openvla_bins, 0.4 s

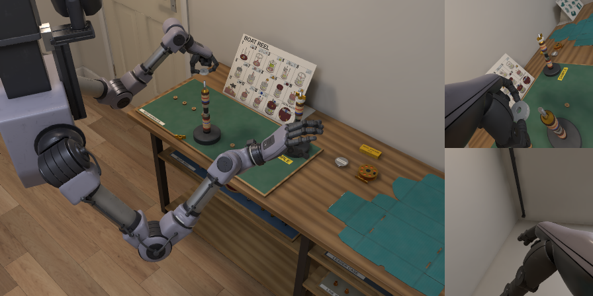R 246 -20 1349, 99 13 11, 17 -73 -66, 96, tips 15 -12 123, 26 105 124, 5 106 125, -16 106 122, -40 102 103. L -73 -301 1956, 3 79 61, -96 20 -22, 20, tips 16 -22 108, 23 -70 109, 5 -45 64, -12 -42 57, -28 -39 52. Base. Camera 1369, -1 -75 -66

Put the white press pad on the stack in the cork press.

128 128 128 128 128 128 255 128 128 128 128 128 128 128 128 128 128 128 128 128 128 128 128 133 126 128 128 128 12 128 128 128 128 128 128 128 128 128 128 128 128 128 128 128 128 128 128
